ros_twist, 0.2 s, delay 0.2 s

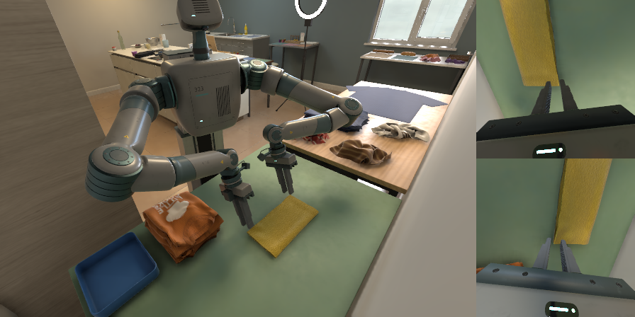R 489 -73 44, 36 8 -93, 90 21 37, 24. L 436 168 44, 35 9 -93, -90 -22 -37, 23. Base. Camera 936 -346 699, -72 40 -57, 51 86 -4

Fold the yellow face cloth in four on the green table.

right_twist: {linear: {x: 0.002, y: 0.001, z: 0.034}, angular: {x: -0.05, y: 0.18, z: 0.00}}
right_gripper: {position: 0.024}
left_twist: {linear: {x: -0.001, y: 0.003, z: 0.034}, angular: {x: -0.05, y: 0.18, z: 0.00}}
left_gripper: {position: 0.024}
cmd_vel: {linear: {x: 0.000, y: 0.000}, angular: {z: 0.00}}
